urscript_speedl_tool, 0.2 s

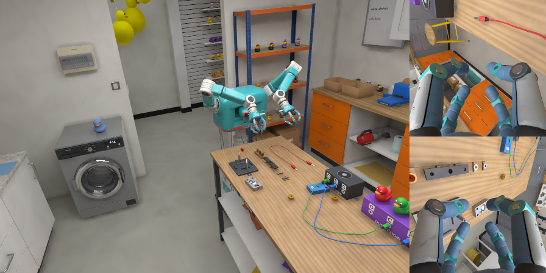R 292 705 1518, 22 70 -68, -53 -49 -69, 35, tips 0 -24 123, 25 0 123, 0 24 123, -25 0 123. L 542 708 1611, 37 71 -60, -86 50 6, 36, tips 0 25 123, 25 0 123, 0 -25 123, -25 0 123. Base. Camera 927, -4 43 90, 100 9 0

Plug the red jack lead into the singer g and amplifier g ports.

speedl(in_tool([0.000, 0.000, 0.000, 0.00, 0.00, 0.00]), a=5) # right
rq_move(183) # right
set_thumb([0.000, 0.000, 0.000]) # right
set_index([0.000, 0.000, 0.000]) # right
set_middle([0.000, 0.000, 0.000]) # right
set_ring([0.000, 0.000, 0.000]) # right
speedl(in_tool([0.000, 0.000, 0.000, 0.00, 0.00, 0.00]), a=5) # left
rq_move(182) # left
set_thumb([0.000, 0.000, 0.000]) # left
set_index([0.000, 0.000, 0.000]) # left
set_middle([0.000, 0.000, 0.000]) # left
set_ring([0.000, 0.000, 0.000]) # left
set_base([-0.004, -0.023, 0.39])
